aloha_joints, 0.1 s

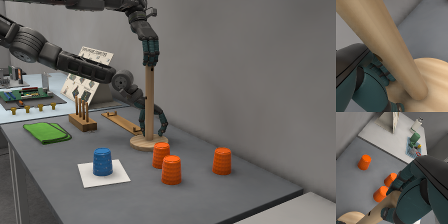R joints 87 -4 -91 42 64 -116 140, 638 -71 1102, 5 -1 -100, -14 -99 0, 21, tips 17 31 124, 21 66 126, 3 67 125, -13 62 122. L joints 54 0 -70 39 50 -35 13, 666 -46 833, -3 -10 -99, -88 48 -2, 40, tips 14 -20 124, 21 -76 126, 4 -75 125, -13 -76 122. Torso joints 453. Base. Camera 7 -1094 1262, 55 79 -27, 82 -57 2
[0.935, 0.000, -1.221, 0.676, 0.873, -0.607, 0.220, 0.42, 0.014, -0.020, 0.124, 0.021, -0.076, 0.126, 0.004, -0.075, 0.125, -0.013, -0.076, 0.122, 1.523, -0.067, -1.585, 0.738, 1.113, -2.021, 2.443, 0.22, 0.017, 0.031, 0.124, 0.021, 0.066, 0.126, 0.003, 0.067, 0.125, -0.013, 0.062, 0.122, 0.453, 0.000, 0.000, 0.000]

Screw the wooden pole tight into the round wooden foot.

[0.908, 0.001, -1.226, 0.658, 0.878, -0.601, 0.217, 0.51, 0.019, -0.016, 0.125, 0.021, -0.076, 0.126, 0.002, -0.083, 0.129, -0.013, -0.076, 0.122, 1.520, -0.053, -1.580, 0.767, 1.119, -2.030, 2.458, 0.06, 0.018, 0.057, 0.113, 0.020, 0.049, 0.120, 0.004, 0.059, 0.122, -0.013, 0.062, 0.122, 0.451, 0.000, 0.000, 0.000]
